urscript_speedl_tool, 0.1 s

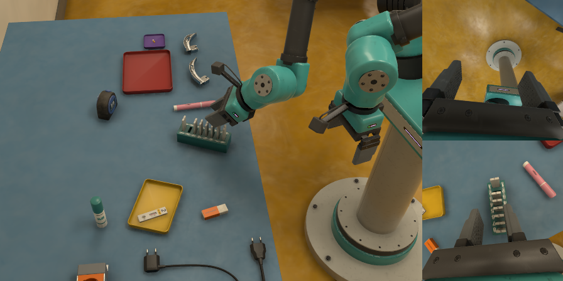R 18 908 910, -68 71 19, 28 1 96, 36. L 285 761 694, 0 100 0, -35 0 94, 94. Camera 1030, 1 74 67, 100 -1 0

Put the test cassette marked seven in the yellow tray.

speedl(in_tool([-0.004, 0.010, -0.004, 0.00, 0.00, 0.00]), a=5) # right
rq_move(158) # right
speedl(in_tool([0.000, 0.000, 0.000, 0.00, 0.00, 0.00]), a=5) # left
rq_move(0) # left
